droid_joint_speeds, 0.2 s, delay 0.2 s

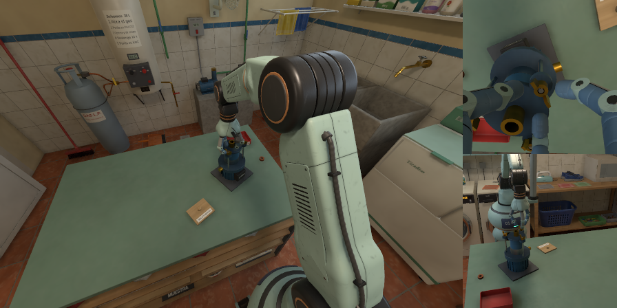R joints -1 29 86 0 61 -61, 549 7 1070, 0 0 -100, 47 88 0, 37, tips 0 -27 146, 23 13 146, -22 13 146. Torso joints 319. Base. Camera 44 182 1573, 66 -25 -71, -35 -94 0

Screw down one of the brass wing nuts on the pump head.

[-0.35, 0.09, -0.25, -0.02, 0.16, 0.35, 0.00, 0.000, -0.091, 0.001, 0.087, 0.048, 0.004, -0.081, 0.049, 0.002, 0.000, 0.000, 0.000, 0.00]
